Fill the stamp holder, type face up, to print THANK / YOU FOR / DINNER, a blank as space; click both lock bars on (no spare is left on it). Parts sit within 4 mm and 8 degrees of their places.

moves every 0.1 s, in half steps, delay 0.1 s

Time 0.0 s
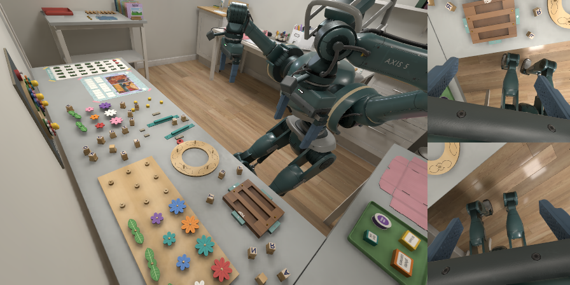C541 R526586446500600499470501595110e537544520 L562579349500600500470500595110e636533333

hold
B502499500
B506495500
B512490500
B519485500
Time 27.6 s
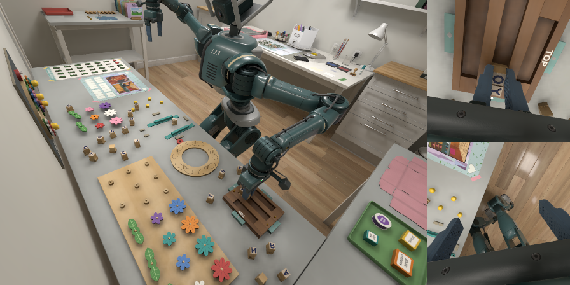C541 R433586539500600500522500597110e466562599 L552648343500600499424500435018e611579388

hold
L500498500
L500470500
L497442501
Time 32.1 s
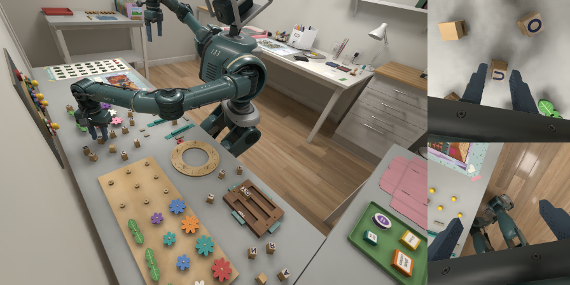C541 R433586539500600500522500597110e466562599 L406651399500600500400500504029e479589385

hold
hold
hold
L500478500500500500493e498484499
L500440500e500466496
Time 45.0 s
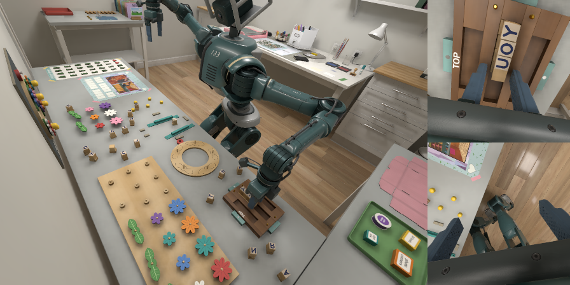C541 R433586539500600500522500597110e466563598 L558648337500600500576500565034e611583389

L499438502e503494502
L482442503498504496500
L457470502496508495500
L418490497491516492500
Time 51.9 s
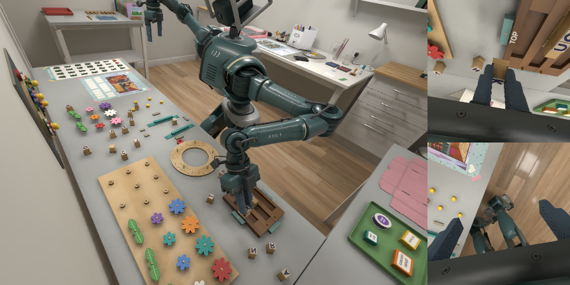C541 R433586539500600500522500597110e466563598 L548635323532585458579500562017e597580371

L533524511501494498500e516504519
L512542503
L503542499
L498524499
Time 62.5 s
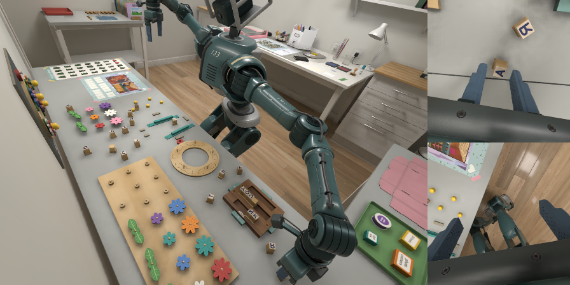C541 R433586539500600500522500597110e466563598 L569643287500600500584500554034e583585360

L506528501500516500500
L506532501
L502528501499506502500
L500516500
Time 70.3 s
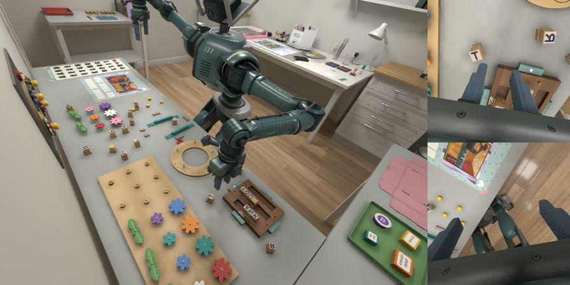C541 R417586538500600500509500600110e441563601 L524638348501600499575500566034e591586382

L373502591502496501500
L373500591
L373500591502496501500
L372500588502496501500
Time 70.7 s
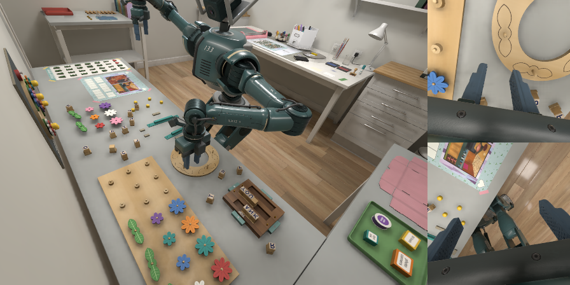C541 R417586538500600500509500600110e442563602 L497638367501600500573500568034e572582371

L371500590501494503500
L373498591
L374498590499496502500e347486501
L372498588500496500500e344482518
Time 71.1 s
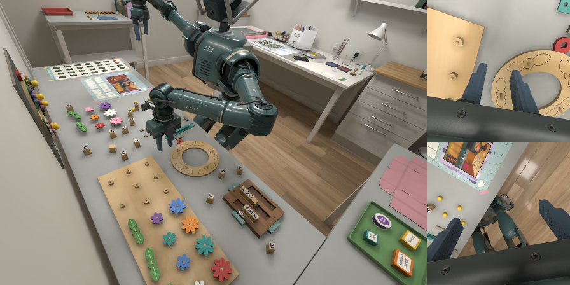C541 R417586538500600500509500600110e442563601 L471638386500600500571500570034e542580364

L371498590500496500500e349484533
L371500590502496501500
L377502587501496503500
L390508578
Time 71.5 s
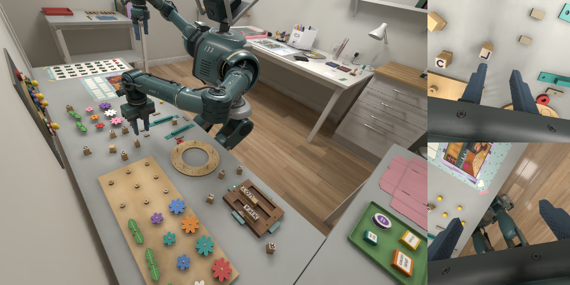C541 R417586538500600500509500600110e441563601 L444638404501600500569499572034e510577371

L411514563501498503500
L438526540
L464528520
L486518508
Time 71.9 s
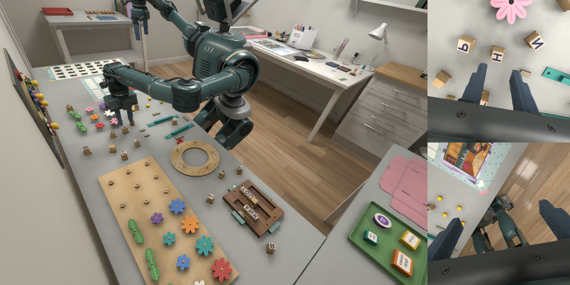C541 R417586538500600500509500600110e441563601 L425641418500600500568500574034e491579382

L497506501
hold
hold
hold
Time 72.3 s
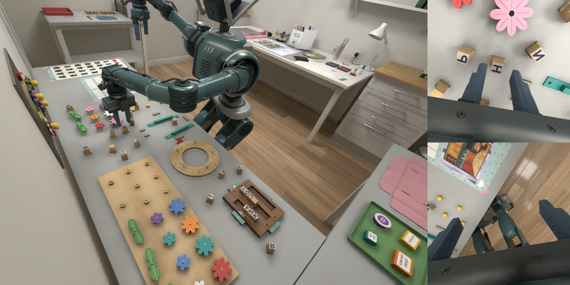C541 R417586538500600500509500600110e442563601 L423643419500600500568500573034e489581384

L498516499500502500500e496502502
L497532498500504500500e494508506
L498538499500504500500
L500530500
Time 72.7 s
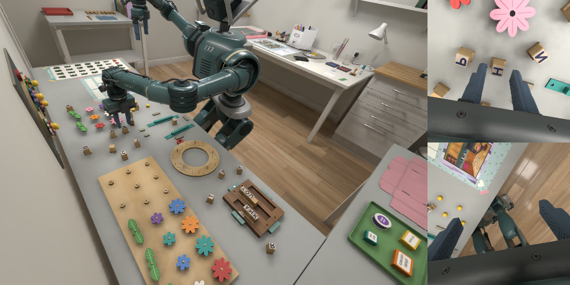C541 R417586538500600500509500600110e442563602 L423646419500600500569500572034e489581384

L500514500
hold
hold
L500500500500500500477
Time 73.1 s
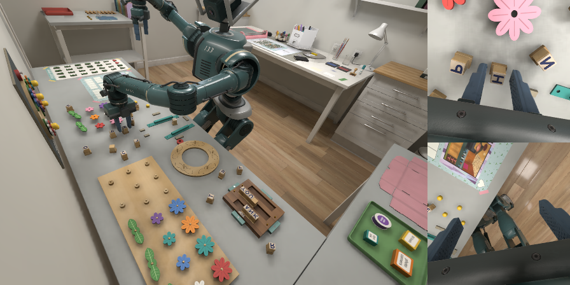C541 R417586538500600500509500600110e442563601 L423650418500600500570500572034e489583384

hold
hold
hold
L500494500
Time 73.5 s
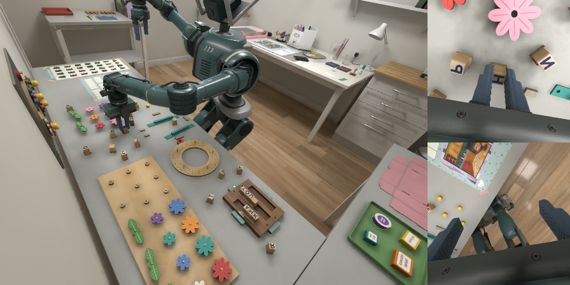C541 R417586538500600500509500600110e442563601 L423650418500600500570500572017e489583384

L500460500
L504426498500500500493
L520426486
L543448472500502500500
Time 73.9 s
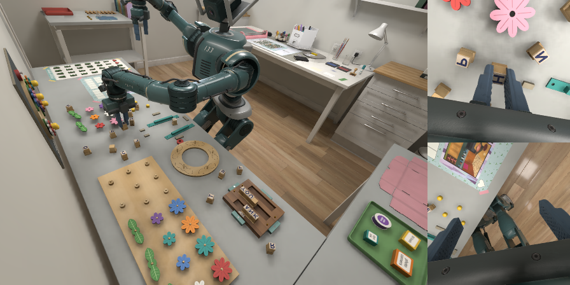C541 R417586538500600500509500600110e441563601 L423643418500600500570500572017e489580383

L577474446e577482446
L605492426500502500500e608490434
L621500416501502498500e628500435
L624502414499504497500e638504445
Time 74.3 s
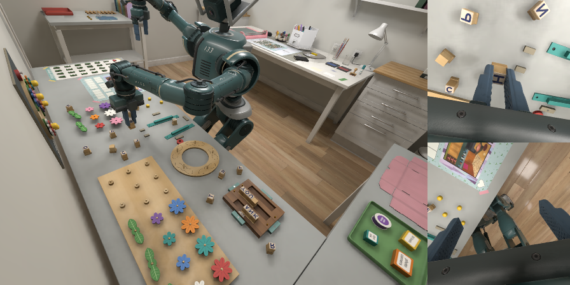C541 R417586538500600500509500600110e441563601 L437635408499600500570501571017e504576373

L624502414
L627502413499504497500
L627502413
L625502412500502500500
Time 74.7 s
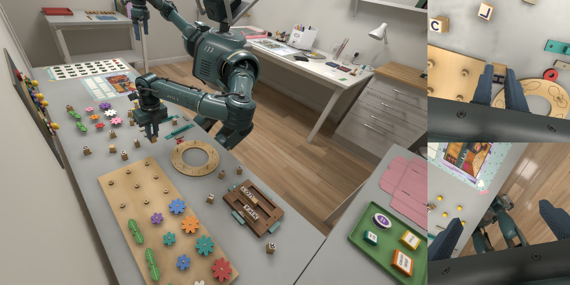C541 R417586538500600500509500600110e442563601 L464636391500600500572500569017e534578365

L625502412500504500500
L625502412
L624500414499502497500
L624500414499502497500
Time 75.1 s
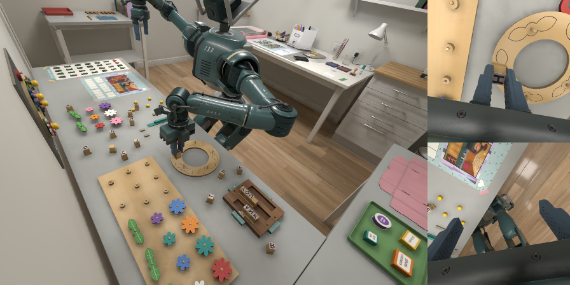C541 R417586538500600500509500600110e442563601 L490636373499600500574501568017e565582368

L624502414499504497500e601518557
L624502414e587522557
L624500414500502500500e570522554
L621500416500504500500
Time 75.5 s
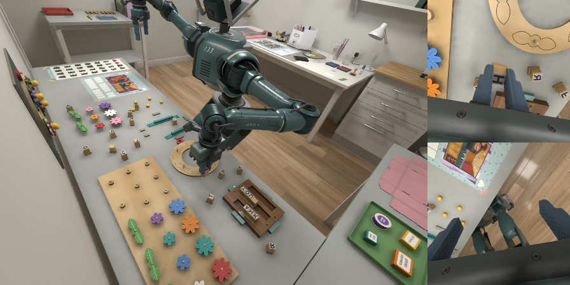C541 R417586538500600500509500600110e441563601 L516636355500600500575500566017e587585379

L611502424
L596502434
L567506451498502499500
L540514468
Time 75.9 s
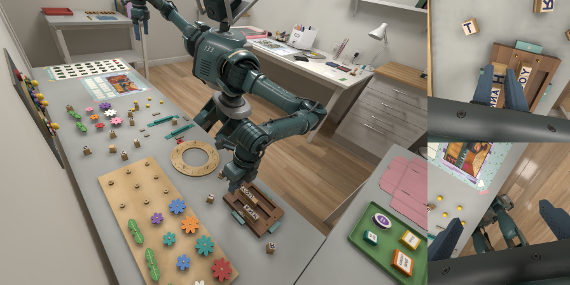C541 R417586538500600500509500600110e442563602 L540636339500600501576500565017e596587388

L518534485
L506548494e498508499
L498536499
hold
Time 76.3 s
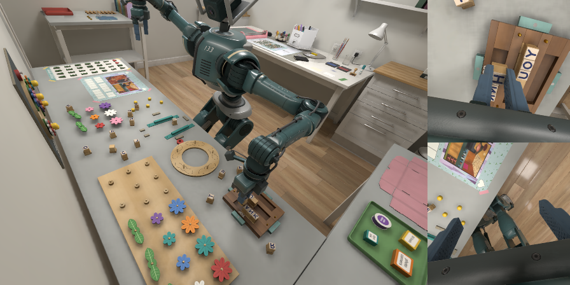C541 R417586538500600500509500600110e442563601 L546642335500600500577500564017e597587389

hold
L500500500
L500502500
L501506498
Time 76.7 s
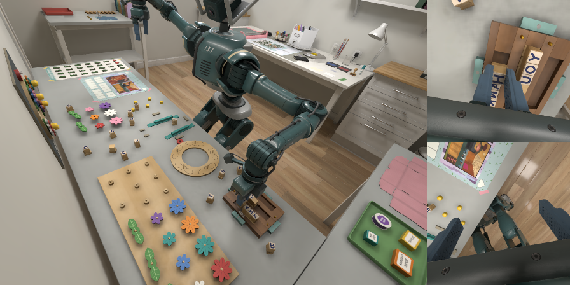C541 R417586538500600500509500600110e442563601 L545644335500600500577500564017e597588389

L502508497
L502510497
L501510498
L500508500
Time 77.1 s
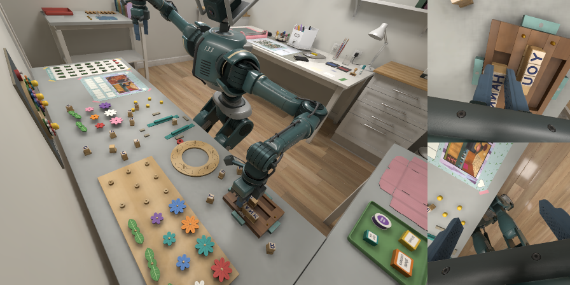C541 R417586538500600500509500600110e442563601 L546646335500600500577500564017e597588389

L501508498
L501510498
L501512498
hold
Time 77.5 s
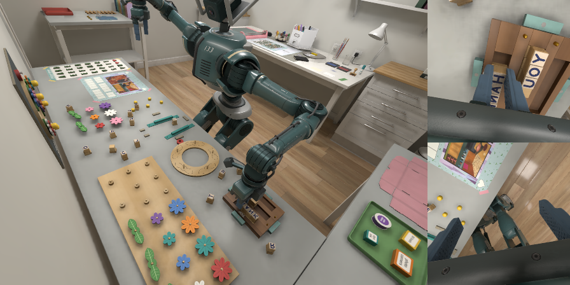C541 R417586538500600500509500600110e442563601 L546648334500600500577500564017e597588389

hold
hold
L500500500
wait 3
L500500500500500500517
hold
hold
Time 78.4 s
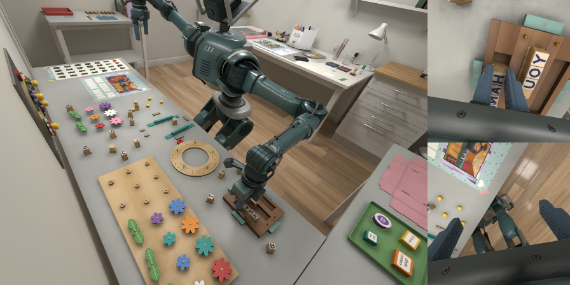C541 R417586538500600500509500600110e442563601 L546648334500600500577500564017e597588389

hold
L500490500
L501460498
L496440500500506500500
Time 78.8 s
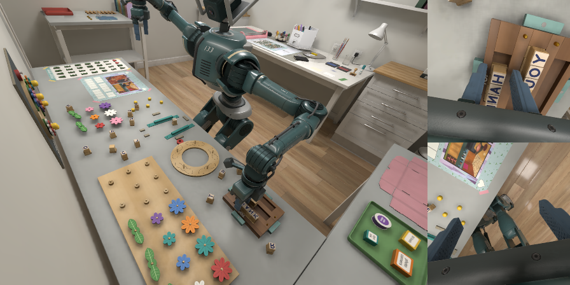C541 R417586538500600500509500600110e442563601 L546647334500600500577500564034e597587389

L478454505500526500500
L458478512501550498500
L434494516501576498500e473500475
L420500520500592500500
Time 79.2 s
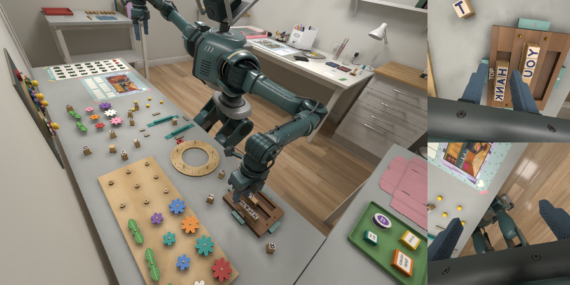C541 R417586538500600500509500600110e442563601 L541638335500600500587500550034e595586387

L415504521499598502500
L422514521500592500500
L441524516500570500500
L463530511500544500500
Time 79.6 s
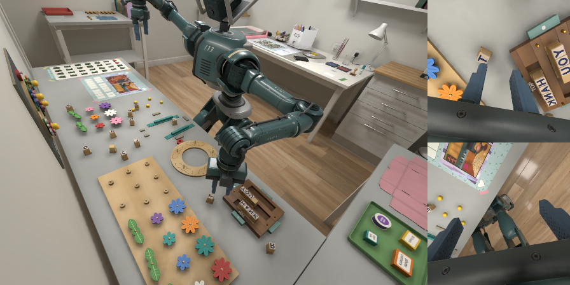C541 R417586538500600500509500600110e442562602 L525639339500600500599500485034e588585380

L484520504499520502500
hold
hold
hold
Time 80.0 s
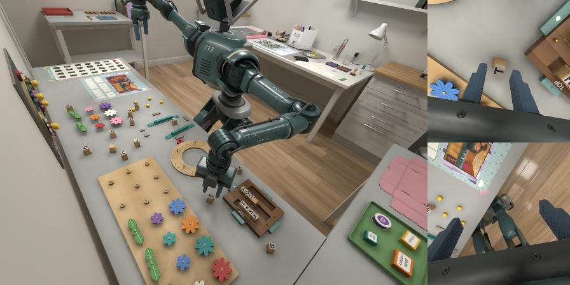C541 R417586538500600500509500600110e442562602 L520643341500600500594500465034e585584378

L500516500500500500500
L503530499
L503536499e498506499
L500528500
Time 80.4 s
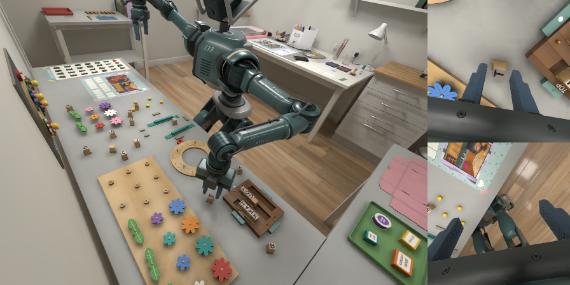C541 R417586538500600500509500600110e442562602 L520646341500600500594500465034e585584378

L500516500
hold
hold
hold
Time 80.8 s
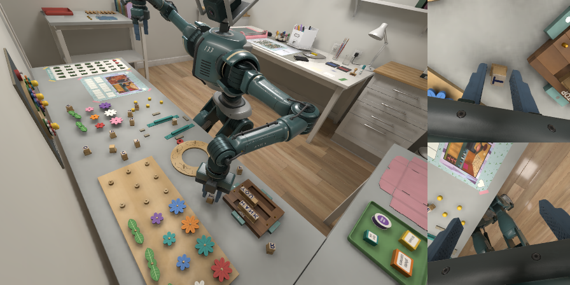C541 R417586538500600500509500600110e441563601 L520650341500600500594500465034e585584378

L500500500500500500477
hold
hold
hold
hold
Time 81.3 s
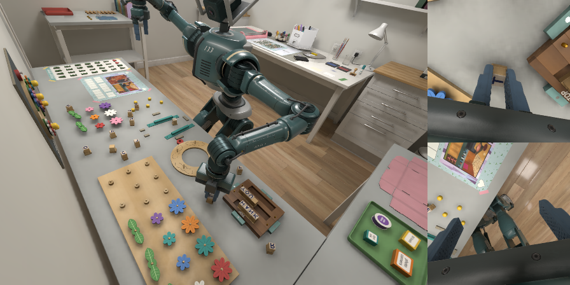C541 R417586538500600500509500600110e441563601 L520650341500600500594500465017e585584378

hold
L500478500500500500493
L500440500
L507422500500490500500
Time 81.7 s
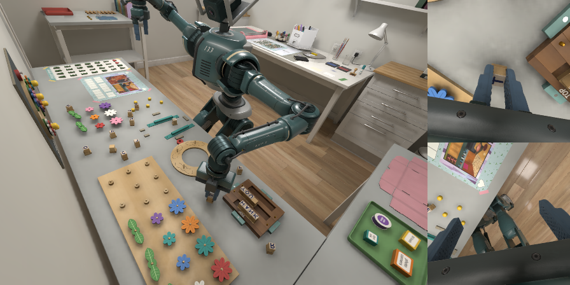C541 R417586538500600500509500600110e442563601 L520647340500600500594500465017e585584378

L524436498500470500500
L543464498500442500500
L560486497502416501500e533510527
L570498496503402499500e537514532
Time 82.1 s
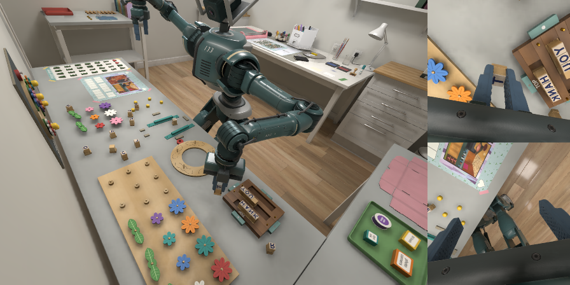C541 R417586538500600500509500600110e441563601 L526636340500600499600500494017e588585381

L572500492502400501500e536512533
L560504494500414500500e529508529
L543510495500438500500e520508521
L524526498501464498500
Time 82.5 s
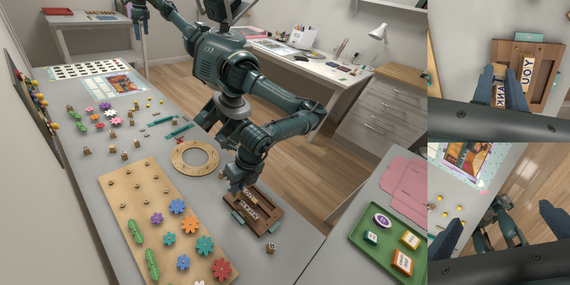C541 R417586538500600500509500600110e441563601 L540636339499600500583501556017e596587388

L510546499
L502546501
L500526500
hold
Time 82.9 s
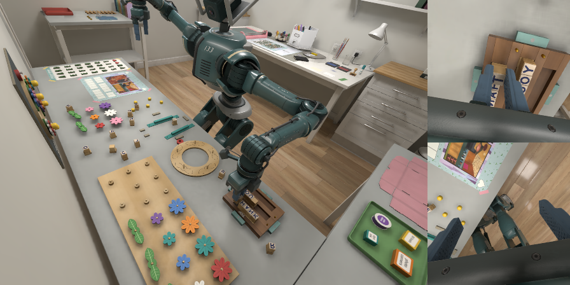C541 R417586538500600500509500600110e442563601 L542644339500600500577499564017e597587389

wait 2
L501500498
L501502494
L501504494
L502506497
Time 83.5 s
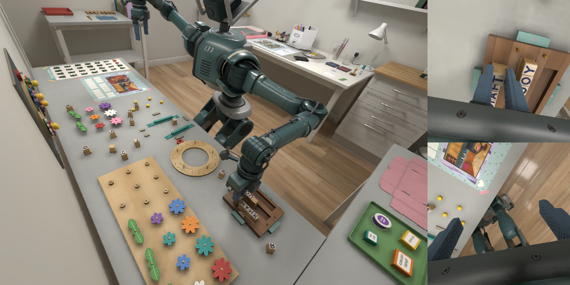C541 R417586538500600500509500600110e442563601 L542644338500600500577500564017e597587389

L500508500
L500510500
L500512500
L501510498
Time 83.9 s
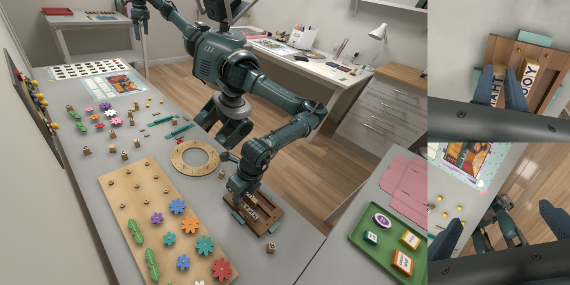C541 R417586538500600500509500600110e442563601 L542646338500600500577500564017e597587389

L500508500
hold
hold
L498502499500500500517
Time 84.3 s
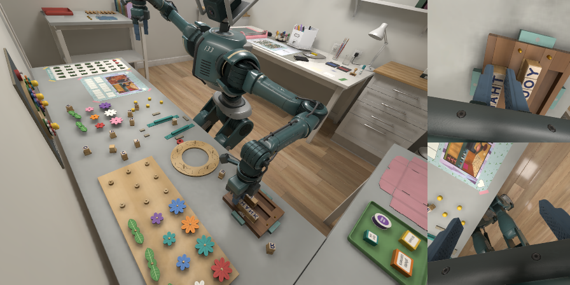C541 R417586538500600500509500600110e442563601 L543647338500600500577500564017e597587389

hold
hold
hold
hold
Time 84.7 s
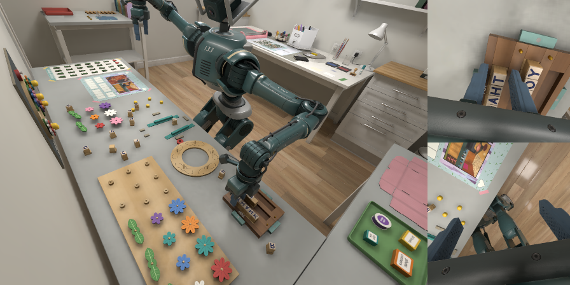C541 R417586538500600500509500600110e442563601 L542648338501600500577499564034e597587389

L500500500
L502482501
L502448501
L503440514500490500500e508506510
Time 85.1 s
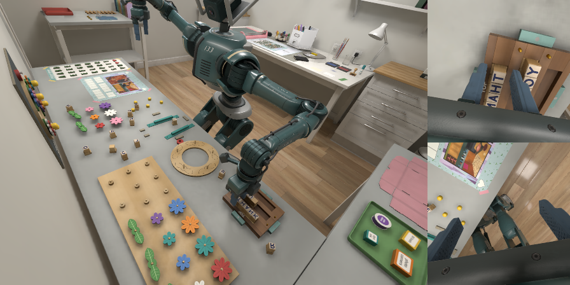C541 R417586538500600500509500600110e442563601 L543645338500600500577500564034e597587389

L508464537500472500500
L514488569500450500500
L519498600500428500500
L522504618502416501500e549514574
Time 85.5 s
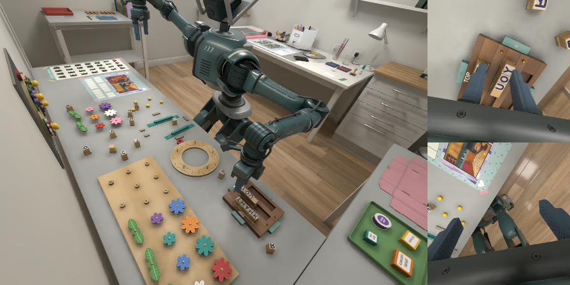C541 R417586538500600500509500600110e442563602 L544638348500600499558500581034e601588394

L523510621502412501500e548518583
L520518603502424501500e535514573
L513528575502444501500e524510557
L506528544502468501500
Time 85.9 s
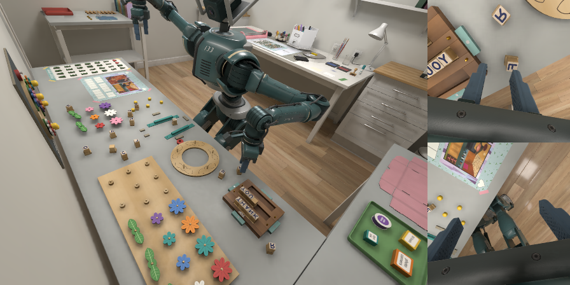C541 R417586538500600500509500600110e441563601 L548640371500600499505501600034e611591410

L503516518
hold
hold
hold
L501512498500502500500
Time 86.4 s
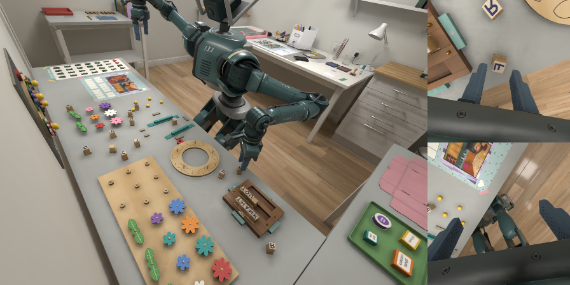C541 R417586538500600500509500600110e442563601 L549643374500600500496500600034e613592414

L501526498500504500500
L501532498501504498500
L500526500
L500514500
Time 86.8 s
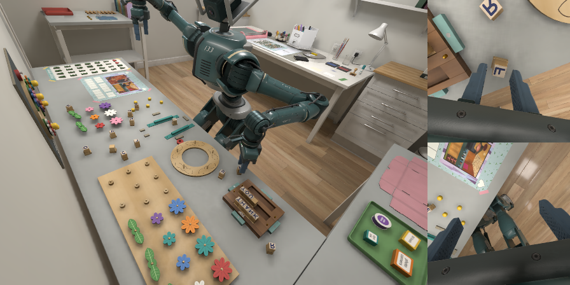C541 R417586538500600500509500600110e442563601 L549648374500600500498500600034e613592414

hold
hold
L500500500
L500500500499500502477
hold
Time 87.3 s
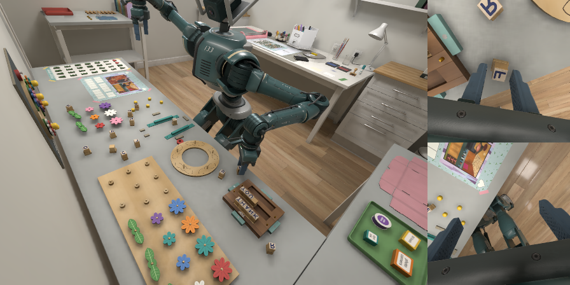C541 R417586538500600500509500600110e442563601 L549649374500600500498500600034e612592414

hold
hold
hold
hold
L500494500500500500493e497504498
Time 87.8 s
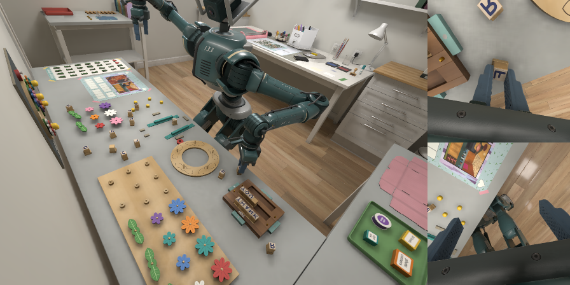C541 R417586538500600500509500600110e442563601 L549649374500600500498500600017e613592414

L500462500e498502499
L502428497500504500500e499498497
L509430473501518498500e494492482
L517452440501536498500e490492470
